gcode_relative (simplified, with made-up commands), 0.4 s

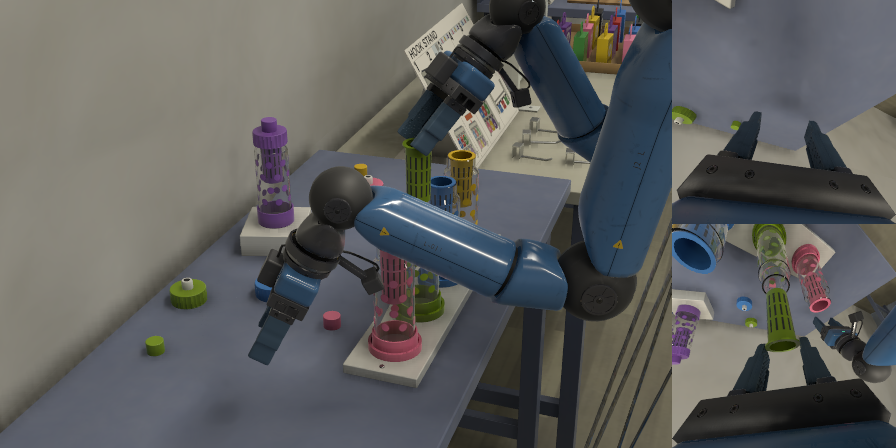R 421 72 296, 50 42 -75, -64 77 0, 44. L 528 354 114, 44 14 -89, -29 96 0, 62. Base. Camera 2 1284 793, 37 -82 -44, -92 -39 -4

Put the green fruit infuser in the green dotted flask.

T1 G91 G1 X-1.1 Y0.4 Z-23.6 A0.0 B0.0 C0.0 S33.7
